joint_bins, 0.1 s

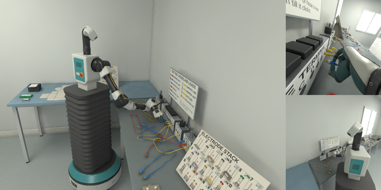R joints -9 41 74 -17 -89 142, 240 -692 42, 9 -54 -83, -67 -66 35, 2, tips 19 34 106, 20 57 107, 6 46 61, -10 44 55, -22 42 50. Torso joints 419. Base. Camera -990 -1376 846, 74 56 -37, 62 -79 4

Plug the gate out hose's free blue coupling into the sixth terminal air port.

130 128 125 127 128 130 0 128 128 128 128 128 128 128 128 128 128 128 129 128 128 128 128 128 128 128
